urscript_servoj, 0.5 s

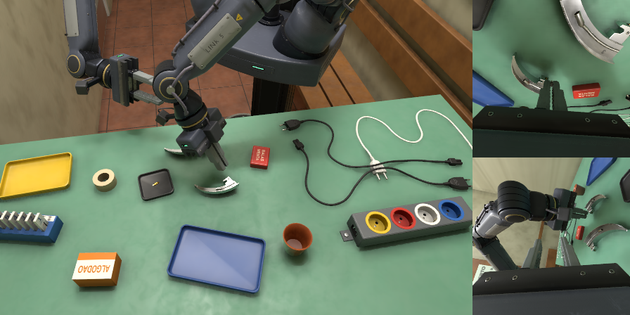R joints 23 59 13 91 59 73 -72, 496 -52 947, 0 100 1, 28 1 -96, 33. L joints -14 62 5 78 -53 71 140, 536 140 844, -2 48 -88, -100 0 2, 4. Torso joints 516. Camera 935 381 1436, -57 -29 -77, -48 88 2
servoj([0.4089, 1.0321, 0.2313, 1.5844, 1.0345, 1.2742, -1.2600]) # right
rq_move(179) # right
servoj([-0.2527, 1.0861, 0.0806, 1.3569, -0.9251, 1.2457, 2.4350]) # left
rq_move(247) # left
set_torso([0.516])

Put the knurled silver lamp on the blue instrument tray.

servoj([0.3200, 1.0958, 0.2131, 1.3717, 0.8571, 1.3810, -1.2680]) # right
rq_move(221) # right
servoj([-0.1732, 0.9997, 0.1070, 1.3152, -1.0164, 1.2101, 2.1204]) # left
rq_move(255) # left
